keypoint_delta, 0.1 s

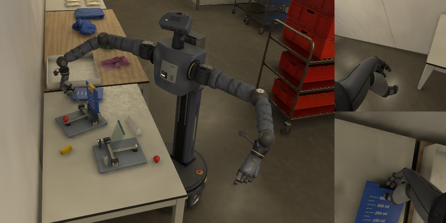R -586 1155 1872, 65 74 -15, -72 67 16, 21, tips 15 29 125, 24 65 125, 6 65 126, -10 40 66, -22 39 60. L 368 1043 1021, -29 95 13, 38 -1 93, 30, tips 15 -16 124, 15 -77 126, 7 -44 74, -10 -40 66, -22 -39 60. Base. Camera 1986, 3 56 83, 100 -5 0

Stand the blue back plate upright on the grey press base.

R511502502496503500502497499t500502500i500499500m500498500r500500500l500500500 L500500500503500504499500496t500500500i500500500m500500500r500500500l500500500 B500500500
